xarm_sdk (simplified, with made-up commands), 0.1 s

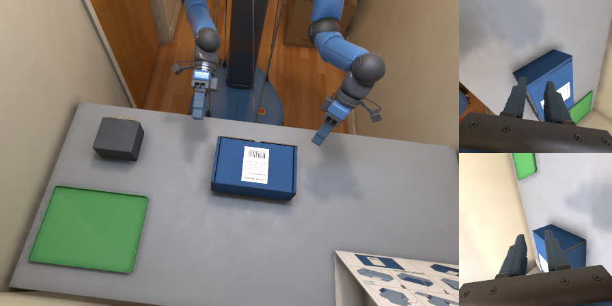R 593 -119 140, 91 -2 -42, -42 1 -91, 30. L 628 239 151, 45 -27 -85, 73 -44 53, 30. Base. Camera 1047 -11 896, -41 0 -91, -11 99 5
right.set_servo_cartesian([592.9, -119.0, 140.0, -114.9, 0.0, -91.0])
right.set_gripper_position(275)
left.set_servo_cartesian([627.6, 239.0, 150.6, 148.1, 0.1, 59.0])
left.set_gripper_position(271)
base.move(0.0, 0.0, 0.0)

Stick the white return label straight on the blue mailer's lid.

finish()
